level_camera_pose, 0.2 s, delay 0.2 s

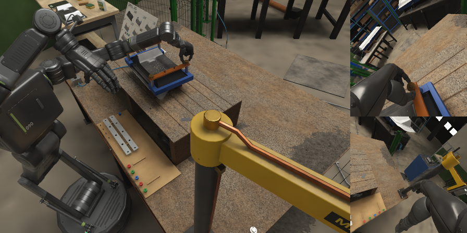R -271 452 595, -1 100 0, 94 0 -33, 96, tips 15 -12 123, 21 106 124, 4 106 125, -13 107 122, -28 104 102. L 25 693 1086, -1 100 0, -82 0 -57, 13, tips 16 -27 124, 15 -68 125, 6 -44 74, -10 -41 65, -21 -40 59. Base. Camera 1090, -4 73 69, 100 5 0
R432613399499600500594500467096t500500500i500500500m500500500r500500500l500500500 L506673522499600500418500443013t500500500i500500500m500500500r500500500l500500500 B500500500

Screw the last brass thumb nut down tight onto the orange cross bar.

L506673522499600500418500443000t495492499i503508499
